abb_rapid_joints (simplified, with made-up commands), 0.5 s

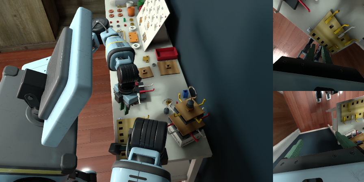R joints 154 44 -95 112 -55 100 -110, 388 -189 1182, 0 0 -100, 0 100 0, 110. L joints 128 54 -97 132 108 -84 -73, 337 192 991, -15 -8 -99, 51 -86 0, 23. Torso joints 425. Base. Camera 342 -451 1837, 6 66 -75, 99 -13 -3
T_ROB_R: MoveAbsJ [153.9,44.0,-95.2,112.0,-55.4,99.8,-110.2], v10, fine, tool0;
T_ROB_R: g_MoveTo 110.0;
T_ROB_L: MoveAbsJ [128.2,53.6,-97.5,132.2,107.7,-84.5,-72.5], v10, fine, tool0;
T_ROB_L: g_MoveTo 22.8;
Set_torso [425.0];
Set_base [0.0,0.0,0.0];

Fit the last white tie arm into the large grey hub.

T_ROB_R: MoveAbsJ [153.5,44.0,-95.5,112.3,-55.7,99.4,-110.2], v10, fine, tool0;
T_ROB_L: MoveAbsJ [122.6,36.1,-97.7,119.7,104.2,-83.8,-88.6], v200, fine, tool0;
Set_torso [427.5];
Set_base [0.0,0.2,0.0];
